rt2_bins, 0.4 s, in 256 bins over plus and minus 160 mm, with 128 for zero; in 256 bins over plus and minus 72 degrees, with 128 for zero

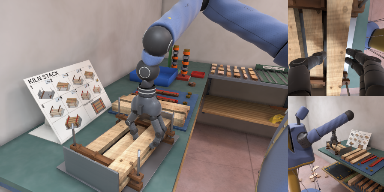R 548 123 944, -2 0 -100, -99 -16 2, 55, tips 0 -39 176, 15 38 178, -15 38 178. Base. Camera 193 617 1372, 55 -74 -39, -79 -61 5

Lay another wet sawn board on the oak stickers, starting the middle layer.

0 129 128 128 128 128 128 152 128 126 128 128 130 128 128 130 128 128 128 128
